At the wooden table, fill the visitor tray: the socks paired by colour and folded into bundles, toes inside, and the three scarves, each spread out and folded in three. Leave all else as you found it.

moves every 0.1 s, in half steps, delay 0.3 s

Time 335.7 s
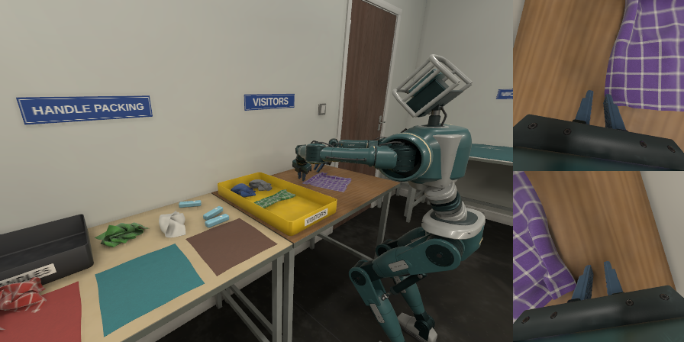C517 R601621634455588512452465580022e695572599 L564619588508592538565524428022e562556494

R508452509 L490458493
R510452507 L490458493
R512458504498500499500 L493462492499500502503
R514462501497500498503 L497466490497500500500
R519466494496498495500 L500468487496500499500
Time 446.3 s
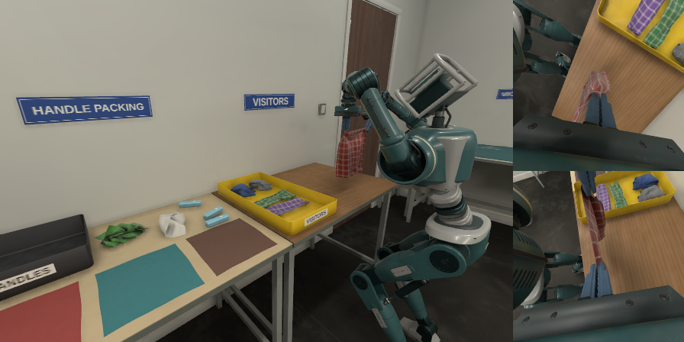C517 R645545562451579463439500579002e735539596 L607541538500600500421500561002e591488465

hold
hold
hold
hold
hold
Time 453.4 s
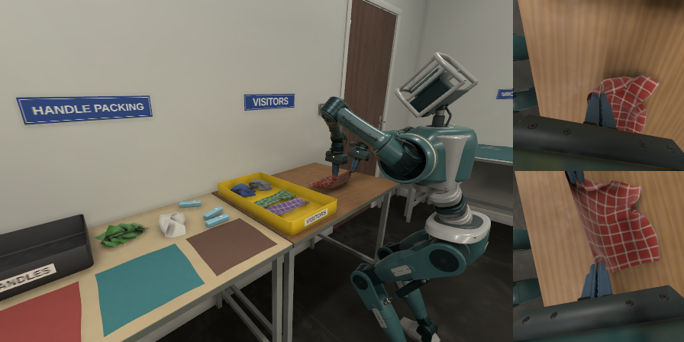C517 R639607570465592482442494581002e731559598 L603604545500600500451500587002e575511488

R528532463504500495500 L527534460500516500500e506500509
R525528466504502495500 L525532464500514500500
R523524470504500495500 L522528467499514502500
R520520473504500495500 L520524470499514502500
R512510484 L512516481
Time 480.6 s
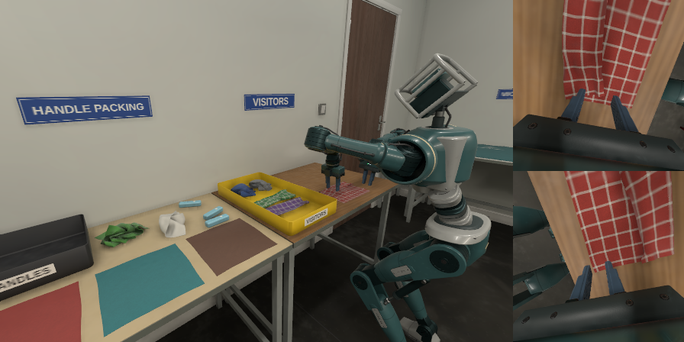C517 R649615548488599496444496583025e713559599 L597615531510599505558499418039e556536468

L520510460498500499495
L522518464500500500500
L521524466
L514516478
hold
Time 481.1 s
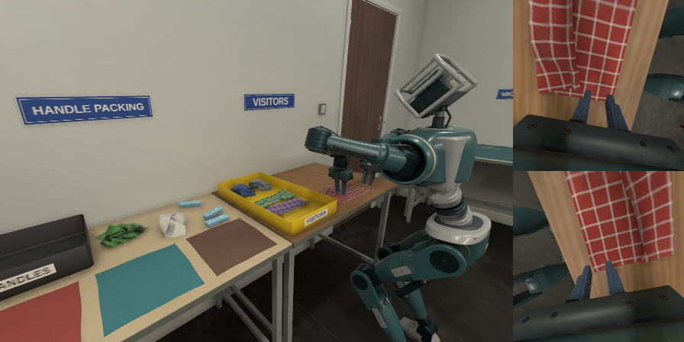C517 R649615548488599496444496583025e713559599 L604617520510599507556500417027e555536462

hold
hold
R502512497499498502500 L504504498498498499500
R504524495499496502500 L509508494498496499500
R504526495500496500500 L511510496500496500500
R502522497500496500500 L507510498500496500500
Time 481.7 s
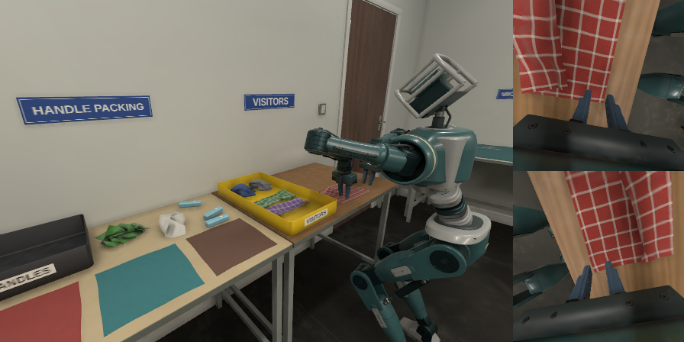C517 R649615548488599496444496583025e713559599 L605619518510599506556499417027e554538462

R502520497 L504512498
R500520500 L501514498
R500518500e498504499 L500514500
R500516500e498502499 L500514500
R500510500 L500512500
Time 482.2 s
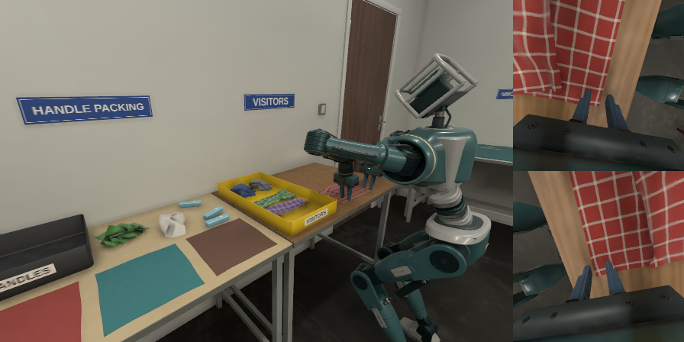C517 R650622547488599496441496581025e713563598 L607622517511599506559499419027e554539463

R500508500 L499508502
R498506503 L498506503
R495506506500500500495 L496506505500500500494
R494506508 L495506506
R492506511502500501488 L494506508500500500487
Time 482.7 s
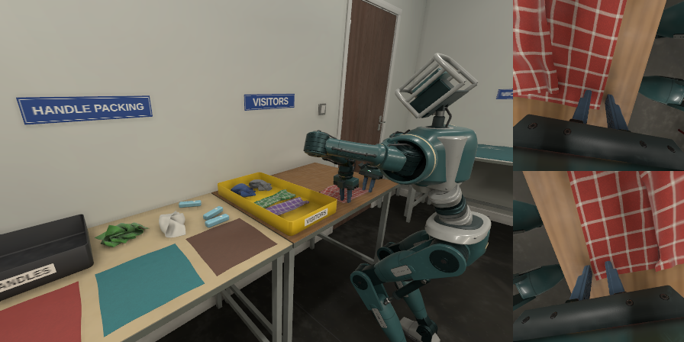C517 R650625547488599495441497581026e713563598 L607624517510599506559499419026e554540464

R492506511 L493506510
R493506510 L493506510
R496506509500500500494
R499506504498500499494 L499506502498500499477
hold
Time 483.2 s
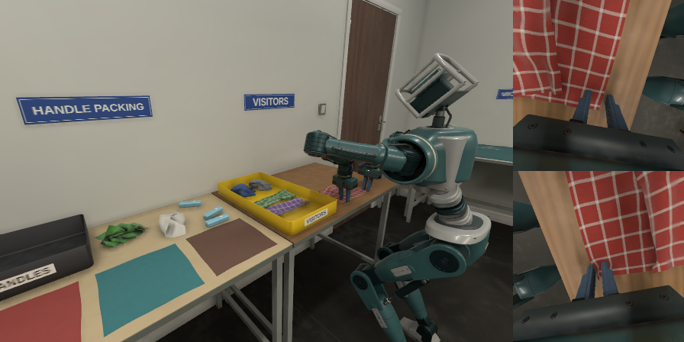C517 R648625549487599496441496581013e713563598 L605624519510599507559500419023e554540465

hold
hold
hold
hold
hold
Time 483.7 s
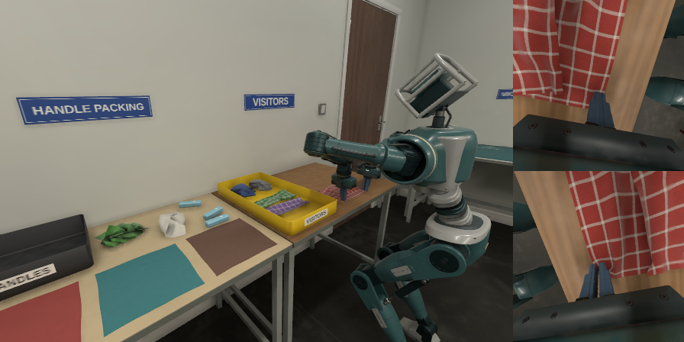C517 R648625549487599495441496581005e713563598 L605624519510599507559500419000e554540465

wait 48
L501498498498500499500
L500490497
L498486499498500499500
L500488500498500499510
L499492502498500499507
L500496500500500500516
L500498500
L500498500
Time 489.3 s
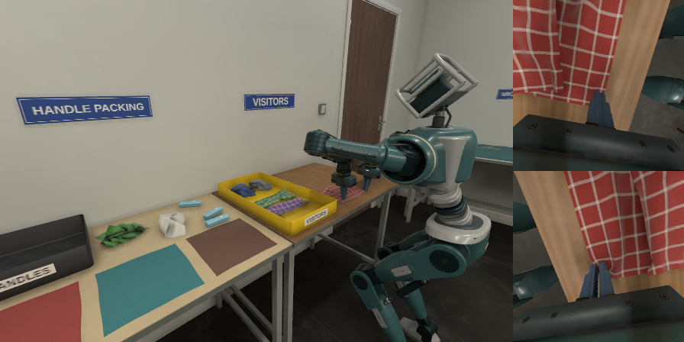C517 R648625549488599495441496581005e713563598 L605622519511599505559498419004e554539464

hold
L500500500500500500516
hold
hold
L500500500
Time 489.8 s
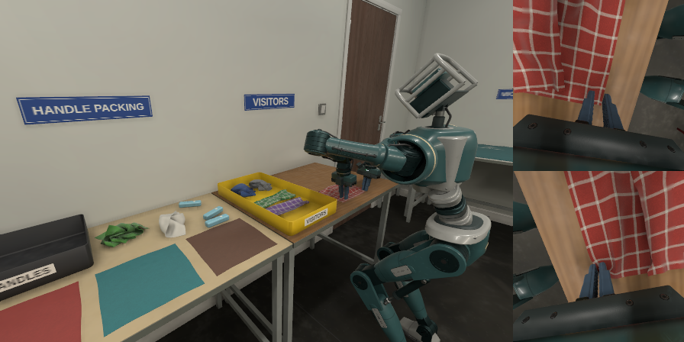C517 R648625549488599495441496581005e713563598 L605621519511599506559498419020e554539463

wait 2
L500508500
L502516501e501502508
L502518501498500499500e502502511
L500514503
L500510503
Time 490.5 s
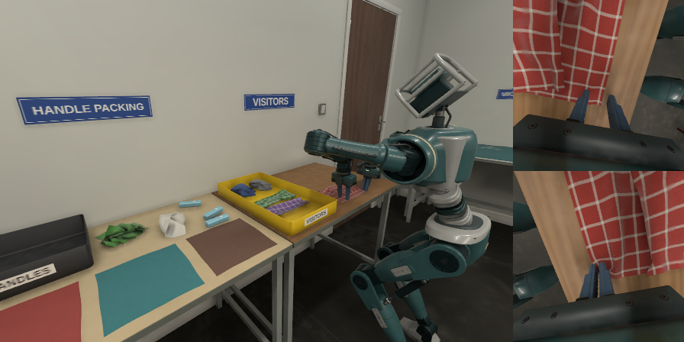C517 R648625549488599495441496581005e713563598 L605622519511599506559498419032e554539464

L500506503
L496506505
L495506506500500500494
L495506506
L496506505498500499489
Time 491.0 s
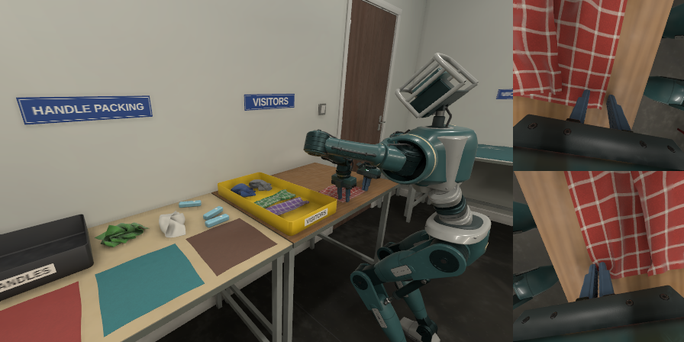C517 R648625549487599495441496581005e713563598 L605624520511599505559498419032e555540465

L496506505
L496506505498500499492
L494506508
L495506506
L496506505498500499494
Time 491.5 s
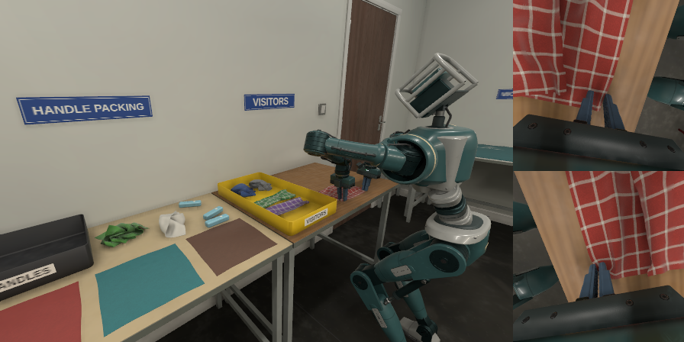C517 R648625549487599495441496581005e713563598 L604624521511599506559498419011e555540466

L499506502498500499494
hold
hold
hold
hold
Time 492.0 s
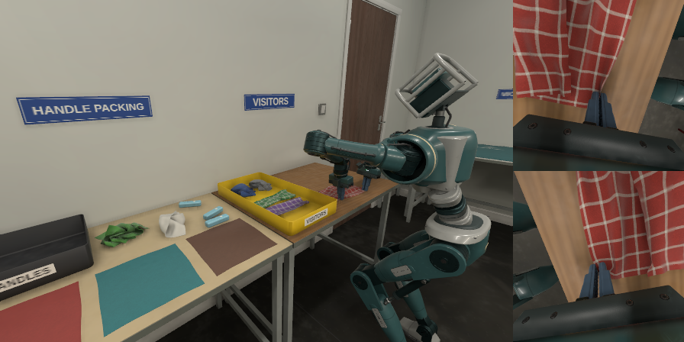C517 R648625549487599495441496581005e713563598 L603624522511599505559498419002e555540466

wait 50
R502490501500500497500 L499492502500500500500
R500472503498500496500 L498478503502500501500
R498460503497500498495 L496468505503500502500
R497462500497500498500 L496470505
R499478502 L498482503
R500494500498500499500
R500500500
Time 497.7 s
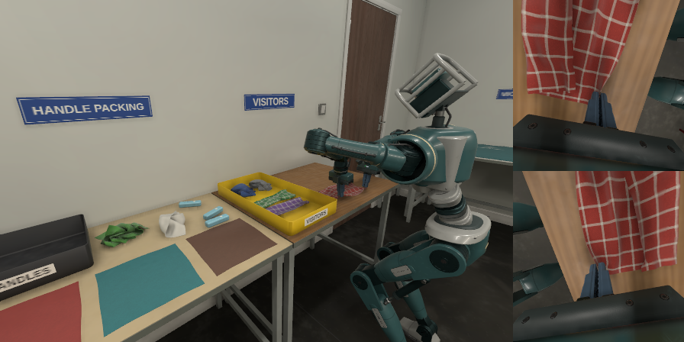C517 R648617550490599494441499581002e713560599 L603618523510599507559499419002e555537465

hold
hold
hold
R494484508494498495500 L495490506494500495500
R487466518486498489500 L489480514486502489500
R485464524482498487500 L487478520482504487500
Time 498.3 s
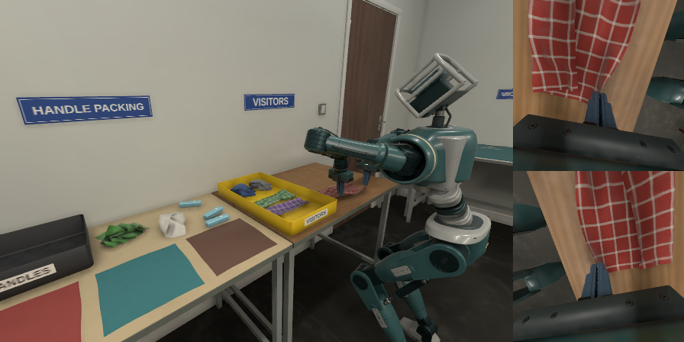C517 R648616550491599492441501581002e713559599 L602618523510599506559498419002e555537464

R485472524480496487500 L488482519481504488500
R481480526478496486500 L487488520480504487500
R477486530479498484500 L486492522478502486500
R476490532479498484500 L485494524478502483500
R476494532476496485500 L485496524478504483500e514510545
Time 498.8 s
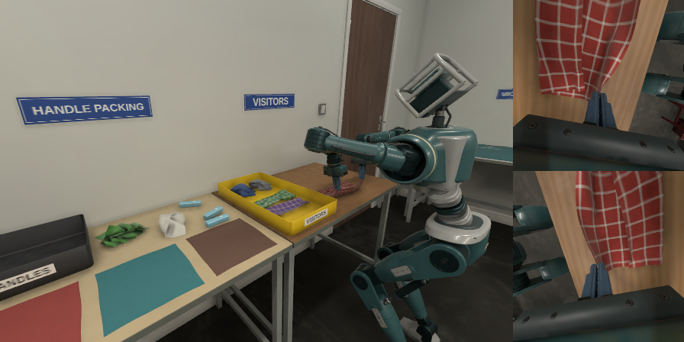C517 R643608556503597476440521577002e711557598 L599613528522597490555479419002e556538470

R476500532476496485500 L485500524476504485500
R478504533478496483500 L486502522476504485500
R479506532479496484500 L487504520479504484500
R480510527481498486500 L486508519481504486500
R481514526482498487500 L487510518483502490500
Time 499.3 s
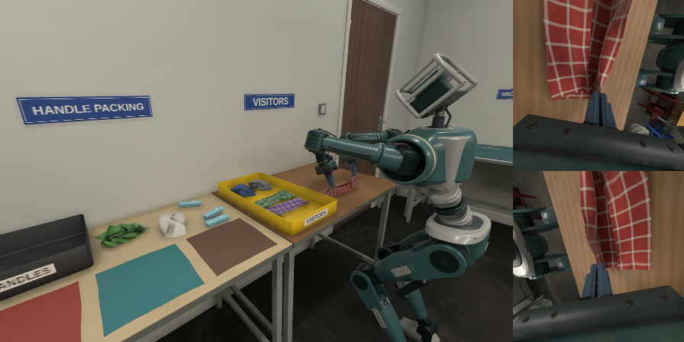C517 R637607565518588456443546568002e701560596 L595612534536588469548454425002e559542482

R482516524486498489500 L490510517486502492500
R484516521490498493500 L491512516488502493500
R488518519492498494500e470498487 L492514514490502493500
R493512512e480492493 L494510508
hold
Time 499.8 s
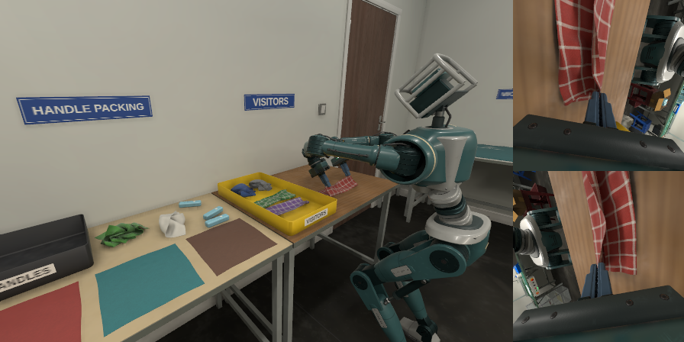C517 R631611572529577443448563558002e690564592 L591615539545577454539437433002e564549493

hold
hold
hold
R499504502500500500510 L499500502500500500508
R498508503500500500515 L499502502500500500514
R496510505 L498504503
